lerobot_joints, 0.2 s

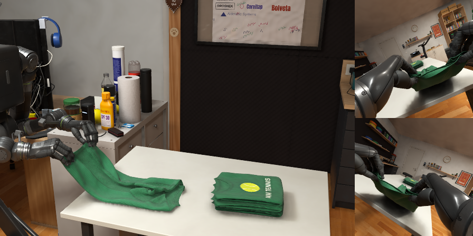R joints -11 17 -15 128 23 -30 6, 413 -83 938, 56 47 -69, 71 15 68, 1, tips 15 37 126, 22 51 126, 4 54 127, -12 48 120, -28 49 109. L joints -15 1 -19 128 -6 -31 14, 414 55 938, 64 -33 -69, -73 2 -69, 0, tips 13 -39 124, 21 -52 126, 5 -54 127, -12 -47 120, -28 -49 110. Torso joints 337. Base. Camera 1188 -1193 1531, -30 90 -32, 95 32 0
{"right_j1.pos": -10.5, "right_j2.pos": 16.7, "right_j3.pos": -14.8, "right_j4.pos": 127.6, "right_j5.pos": 23.2, "right_j6.pos": -29.8, "right_j7.pos": 5.8, "right_grip.pos": 1, "right_thumb_x.pos": 15.4, "right_thumb_y.pos": 36.9, "right_thumb_z.pos": 125.7, "right_index_x.pos": 22.4, "right_index_y.pos": 51.3, "right_index_z.pos": 126.0, "right_middle_x.pos": 4.0, "right_middle_y.pos": 54.3, "right_middle_z.pos": 126.8, "right_ring_x.pos": -12.2, "right_ring_y.pos": 48.2, "right_ring_z.pos": 119.8, "right_little_x.pos": -27.9, "right_little_y.pos": 49.1, "right_little_z.pos": 109.4, "left_j1.pos": -14.8, "left_j2.pos": 0.7, "left_j3.pos": -19.0, "left_j4.pos": 128.1, "left_j5.pos": -5.6, "left_j6.pos": -31.1, "left_j7.pos": 14.4, "left_grip.pos": 0, "left_thumb_x.pos": 13.0, "left_thumb_y.pos": -39.2, "left_thumb_z.pos": 124.5, "left_index_x.pos": 21.0, "left_index_y.pos": -52.1, "left_index_z.pos": 126.1, "left_middle_x.pos": 5.4, "left_middle_y.pos": -54.3, "left_middle_z.pos": 126.8, "left_ring_x.pos": -11.8, "left_ring_y.pos": -47.2, "left_ring_z.pos": 120.3, "left_little_x.pos": -28.0, "left_little_y.pos": -48.9, "left_little_z.pos": 109.5, "t1.pos": 337.0, "forward.pos": 0.0, "left.pos": 0.0, "turn_left.pos": 0.0}

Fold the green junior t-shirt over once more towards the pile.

{"right_j1.pos": -8.0, "right_j2.pos": 13.4, "right_j3.pos": -13.7, "right_j4.pos": 129.0, "right_j5.pos": 20.6, "right_j6.pos": -37.9, "right_j7.pos": 7.6, "right_grip.pos": 0, "right_thumb_x.pos": 19.4, "right_thumb_y.pos": 73.7, "right_thumb_z.pos": 108.6, "right_index_x.pos": 18.5, "right_index_y.pos": 30.5, "right_index_z.pos": 116.7, "right_middle_x.pos": 4.9, "right_middle_y.pos": 43.1, "right_middle_z.pos": 121.2, "right_ring_x.pos": -11.8, "right_ring_y.pos": 48.8, "right_ring_z.pos": 120.4, "right_little_x.pos": -27.9, "right_little_y.pos": 49.1, "right_little_z.pos": 109.4, "left_j1.pos": -10.9, "left_j2.pos": 1.2, "left_j3.pos": -20.0, "left_j4.pos": 129.5, "left_j5.pos": -7.1, "left_j6.pos": -39.0, "left_j7.pos": 17.6, "left_grip.pos": 0, "left_thumb_x.pos": 19.0, "left_thumb_y.pos": -71.9, "left_thumb_z.pos": 108.4, "left_index_x.pos": 19.0, "left_index_y.pos": -32.6, "left_index_z.pos": 117.3, "left_middle_x.pos": 5.0, "left_middle_y.pos": -41.7, "left_middle_z.pos": 120.9, "left_ring_x.pos": -11.6, "left_ring_y.pos": -47.1, "left_ring_z.pos": 120.3, "left_little_x.pos": -27.6, "left_little_y.pos": -49.6, "left_little_z.pos": 109.5, "t1.pos": 336.6, "forward.pos": 0.1, "left.pos": 0.0, "turn_left.pos": 0.0}
